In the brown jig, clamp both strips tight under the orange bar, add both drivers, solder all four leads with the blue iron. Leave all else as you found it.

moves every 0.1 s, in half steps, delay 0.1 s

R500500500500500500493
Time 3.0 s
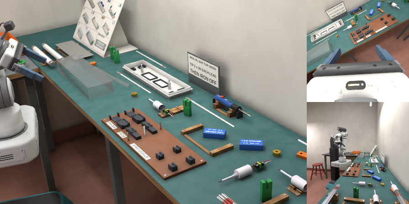C526 R404627590578561515510512401110e334570668

R511504500492498503500
R528512501482492509481
R547520506469486515500
R562528514460480519479
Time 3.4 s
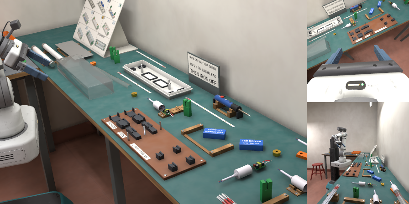C526 R408629590575565512514503401095e332570668

R569532526452476521500
R571534538451472524486
R568534552453468523500
R565534562453464523490
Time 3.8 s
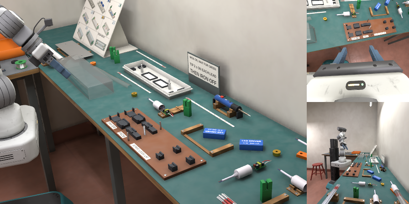C526 R422636597562579501533474409068e322570661

R561532574455462523500
R559532585458460524492
R554532595461458523500
R550532603463456522493
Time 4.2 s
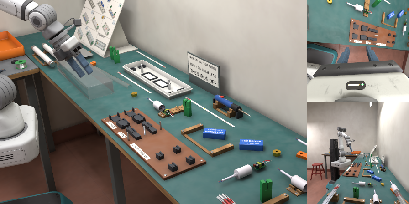C526 R435643614549587489562457434052e320568648

R546530609468456522500
R543530612470458522495
R537530614471458521500
R531528616473458520496
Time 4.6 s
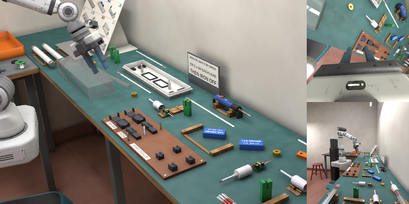C526 R444650637540590481584456469040e332566639

R530528617478460521500
R528528618480460520496
R526526618480460520500
R526526618482460519496
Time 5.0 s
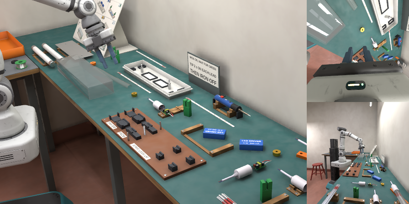C526 R450655662533591476594466503032e349566643

R526526618482460519500
R526526618482462521497
R524524613484464521500
R522522603487466517500
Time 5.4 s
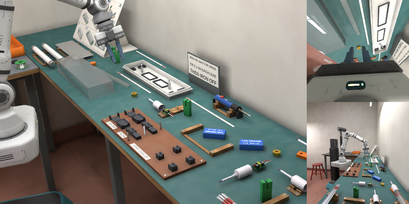C526 R455661688527592471593483533025e366570656

R516516579490472514500
R512512555493480509500
R507506531496490506500
R502502512
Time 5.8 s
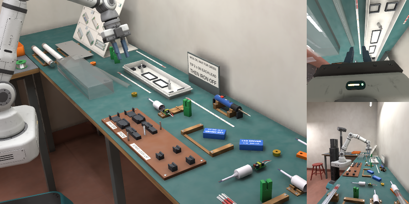C526 R458664703524592469586494551025e376575667

hold
hold
hold
hold
R504520501500500500496
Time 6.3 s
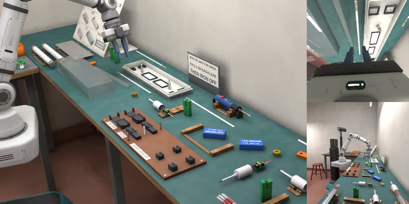C526 R459664704524592469586495551025e377576669

R509544501500500500493
R511568502
R511580500
R506576500
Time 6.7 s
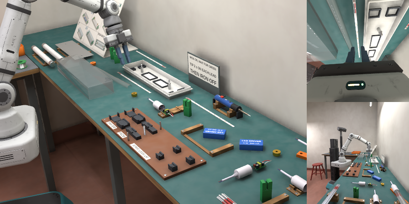C526 R460673704524592468586495551018e380578671

R503562501
R500544500
R500530500
R500516500
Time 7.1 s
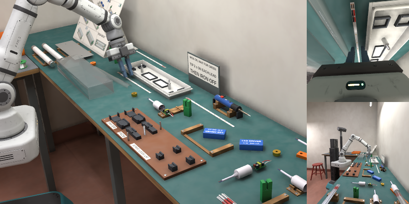C526 R461686704524592468586495551018e386582675

R498504501
hold
R498504501502500499482
hold
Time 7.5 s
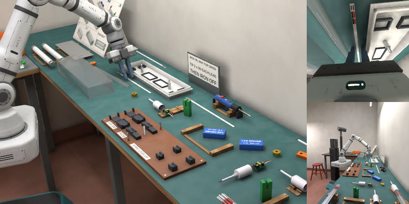C526 R461688704524592468586495551018e386583675

hold
hold
hold
hold
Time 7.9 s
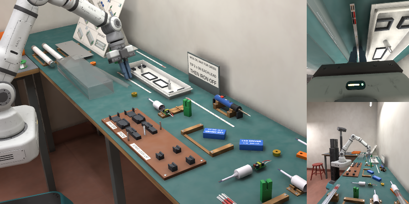C526 R461688704524592469586495551006e386583675

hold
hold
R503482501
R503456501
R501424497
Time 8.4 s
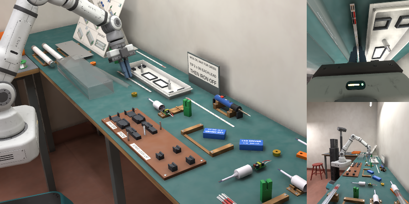C526 R461686705524592469586495551006e385582675

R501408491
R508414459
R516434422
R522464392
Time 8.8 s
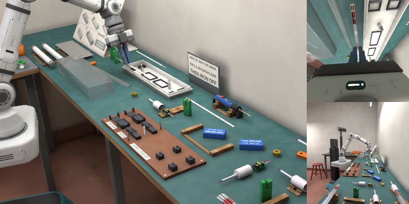C526 R462668699524592469586494551006e380577668

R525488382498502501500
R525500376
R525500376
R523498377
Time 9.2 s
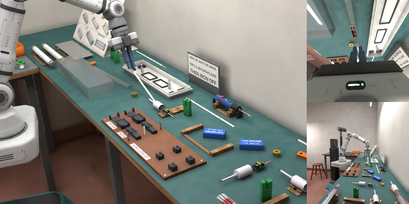C526 R468665673523592469586495550006e377574658

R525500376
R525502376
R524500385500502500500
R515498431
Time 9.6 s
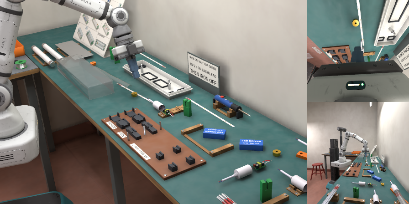C526 R474666647523592469586495550000e377572649

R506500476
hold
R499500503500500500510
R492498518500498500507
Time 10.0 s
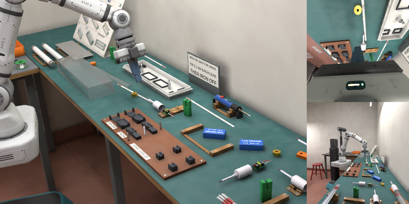C526 R475665641523592469587495549000e378572646

R483496542499496503512
R473496573497494503500
R466498595497492503515
R463496603497490503500
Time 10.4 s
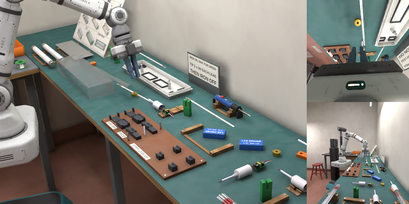C526 R471665652523592468585497552015e376572648

R465496596497490503503
R472498574499494503500
R480498552501496502500
R491500527501498502500
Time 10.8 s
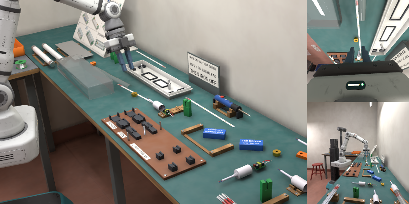C526 R464664670523592468582499557022e373572654

hold
hold
hold
R502520499
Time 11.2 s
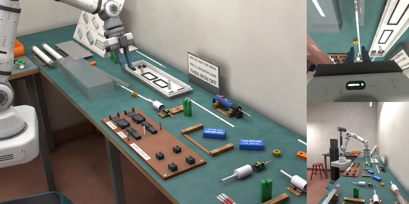C526 R463664672523592468582500558022e373572655

R506544498
R508568497
R508578499
R504576501
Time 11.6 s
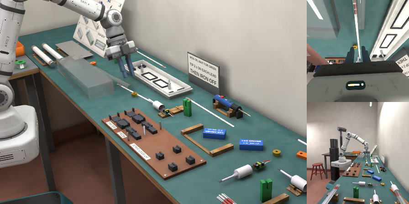C526 R464675672523592468582500558022e377573657

R502564499
R499544498
R500528500
R500514500
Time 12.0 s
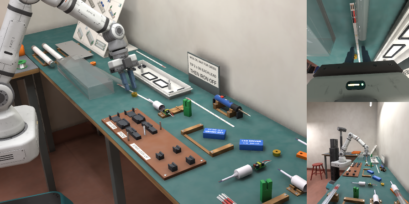C526 R465687672523592468582500558022e384577660

hold
hold
R500502500500500500478
hold
hold
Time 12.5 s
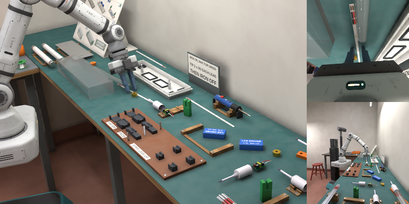C526 R465688672523592468582499558022e385577660

hold
R497502499
hold
hold
hold
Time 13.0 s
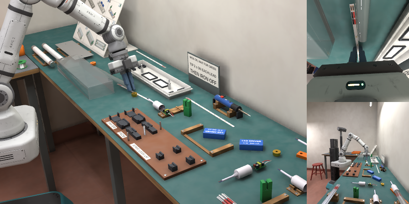C526 R465688672523592468581499558006e385577660

R499482498
R499458498
R500428500
R502414493
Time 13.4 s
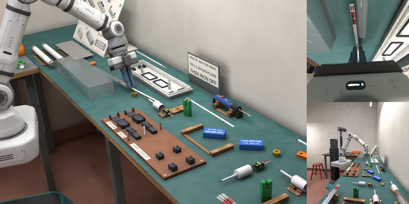C526 R465682672523592468582500558006e383576659

R509418465
R517432430501502502500
R524460402500504500500
R527486388498504501500
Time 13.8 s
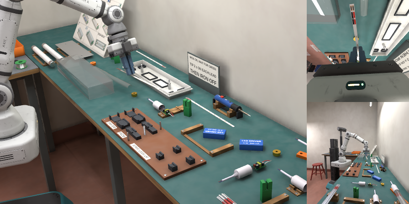C526 R468666662522592469582499557006e376572653

R530500383498504501500
R530502383500506500500
R530500383
R530500383497504499500
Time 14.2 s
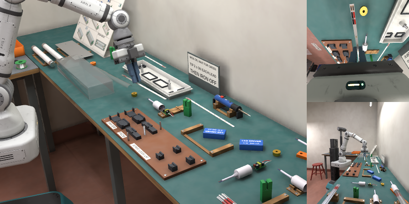C526 R474666637521592468584500554006e378572646

R530500383497504499500
R530500383499504498500
R529500381500504500500
R530500383500504500500
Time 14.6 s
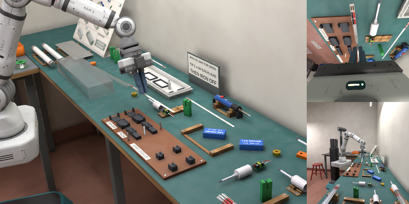C526 R481666612521592467585500552006e383574638

R530500383497504499500
R528500383497504499500
R528504383499506498500
R528512390
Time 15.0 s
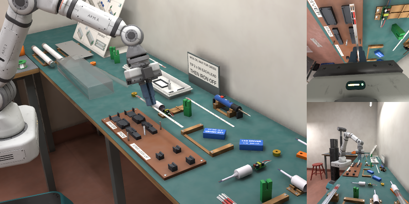C526 R487666587519592466587500549006e390579629

R521538418
R514560450498502501500
R505560479
R502544493
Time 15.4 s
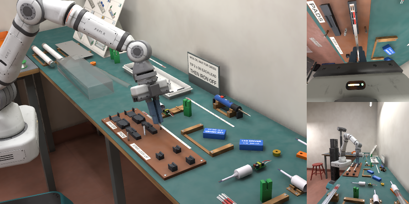C526 R492675571519592465588500547006e398585621

R498522501
hold
hold
hold
hold
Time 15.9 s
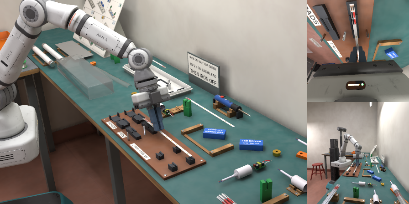C526 R491679571519592465588500547006e401587620

R499506498501500497500
R501512496
R501514496
R500512500502500499500
R500508500
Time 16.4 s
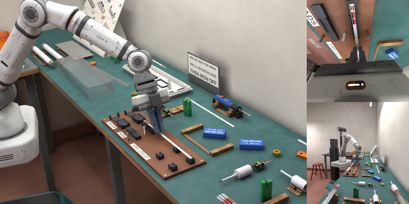C526 R492681570520592466588499547006e401587619

hold
hold
hold
R500500500500500500518
hold
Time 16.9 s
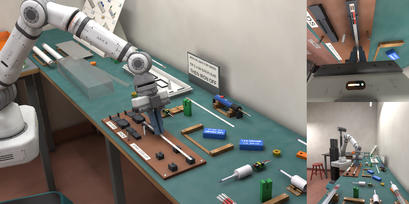C526 R492682570520592466588498547006e401588619

hold
hold
hold
hold
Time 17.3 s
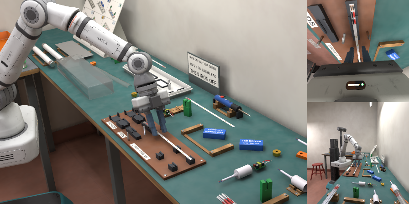C526 R492682570520592466588498547024e401588619

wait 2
R495476508
R489450521
R483426540500496500500
R483420559503492501500
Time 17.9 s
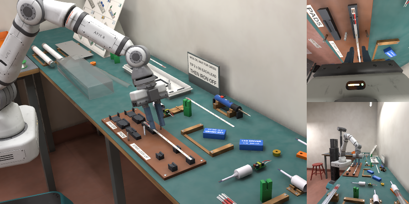C526 R490675574520592466588498548024e399585620

R489438587506484500500
R494468613509474501500
R499490626511470500500
R500496628510468498500
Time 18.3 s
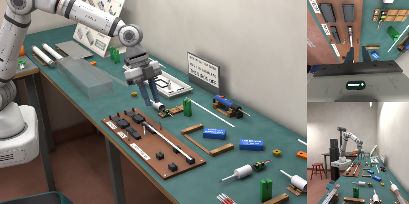C526 R488665594524593474580496560024e389578628

R500500628509466497500
R500500630509466497500
R502500629509466497500
R502500629509466495500
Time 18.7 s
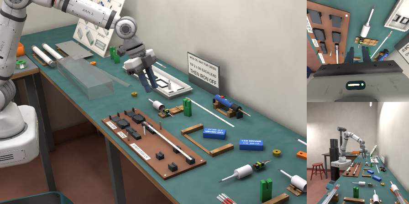C526 R487664621531594486563490577024e384575636

R500500630508468493500
R500500630506468494500
R500500630504468494500
R501500627504468494500
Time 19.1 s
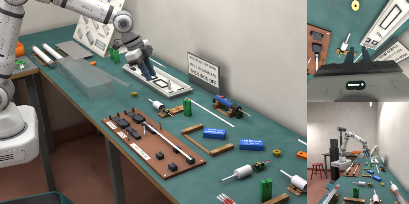C526 R487664649537593499543484589024e380573642

R500500628502468493500
R500500628500468494500
R500500628498468494500
R501498627498468494500
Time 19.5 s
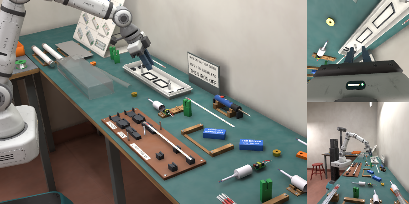C526 R487664676540591508520483596024e380574649

R501498625496470495500
R499500626496470495500
R499500626494470496500
R499500626492470496500
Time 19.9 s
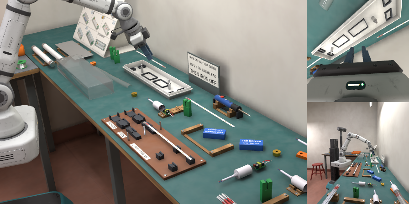C526 R486664703541590514497486599024e383576658

R499500626492470496500
R498500624492470496500
R498500624492470496500
R499500626492470496500
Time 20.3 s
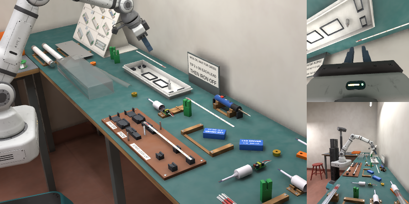C526 R486664730540590517475493597024e388582670

R499502626494470496500
R499510620494472496500
R499536592495478498500
R498558560497486497500
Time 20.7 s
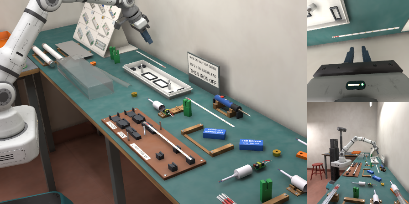C526 R485666756539590520456499590024e393591684

R499558526
R498542507
R499522498
hold
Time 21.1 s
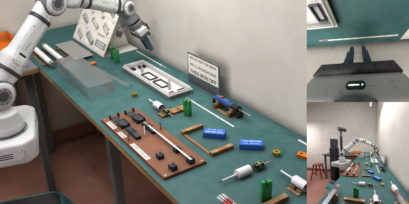C526 R485677761539590521452500588024e396597690

hold
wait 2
R500500500
R505510502
R511526507
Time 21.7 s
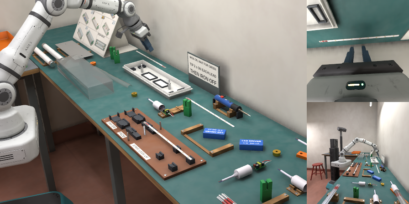C526 R485677761539590521452500588024e396597690

R514538510
R512540510
R506534506
R503526503
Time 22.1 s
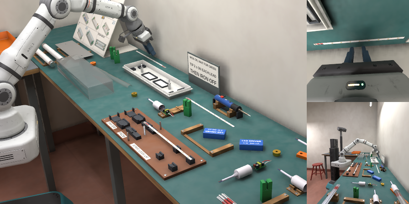C526 R487684763539590521452500588024e399602692

R497516499
R489508493
R481504490
R476504487
